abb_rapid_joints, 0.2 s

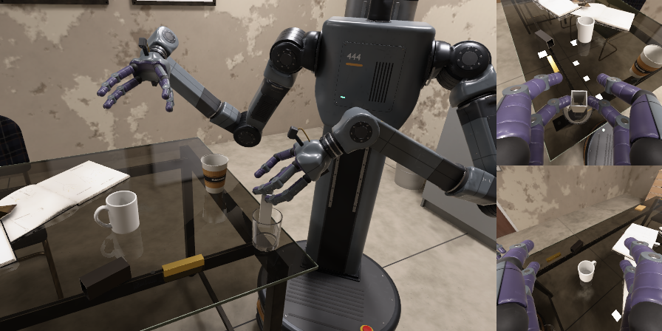R joints -17 20 80 119 -92 94 -133, 379 -579 1089, 89 19 -42, 19 -98 -3, 151, tips 22 -87 176, 22 87 176, -22 87 176, -22 -87 176. L joints 31 29 -66 136 37 -65 100, 423 -198 926, 20 -74 -64, -97 -26 0, 58, tips 22 39 176, 22 -38 176, -22 -22 174, -22 22 174. Torso joints 591. Camera 1164 -15 1381, -85 -26 -46, -31 95 4
T_ROB_R: MoveAbsJ [-16.6,19.7,79.9,119.4,-92.3,94.5,-132.8], vmax, fine, tool0;
T_ROB_R: g_MoveTo 151.3;
T_ROB_R: Set_thumb [22.1,-87.4,176.0];
T_ROB_R: Set_index [22.1,87.2,176.1];
T_ROB_R: Set_middle [-22.1,87.2,176.1];
T_ROB_R: Set_ring [-22.1,-87.2,176.1];
T_ROB_L: MoveAbsJ [31.2,29.3,-66.1,135.9,36.7,-65.1,100.1], vmax, fine, tool0;
T_ROB_L: g_MoveTo 58.0;
T_ROB_L: Set_thumb [22.1,38.8,175.9];
T_ROB_L: Set_index [22.1,-38.4,176.2];
T_ROB_L: Set_middle [-22.1,-22.1,173.5];
T_ROB_L: Set_ring [-22.1,22.0,173.6];
Set_torso [590.9];

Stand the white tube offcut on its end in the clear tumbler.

T_ROB_R: MoveAbsJ [-16.6,19.8,79.9,119.3,-92.2,94.5,-132.8], vmax, fine, tool0;
T_ROB_L: MoveAbsJ [29.6,30.6,-68.0,134.2,34.6,-61.5,99.2], vmax, fine, tool0;
T_ROB_L: g_MoveTo 57.7;
T_ROB_L: Set_thumb [22.1,38.4,176.7];
T_ROB_L: Set_index [22.1,-38.7,176.3];
T_ROB_L: Set_middle [-22.1,-8.7,168.8];
T_ROB_L: Set_ring [-22.1,8.6,168.8];
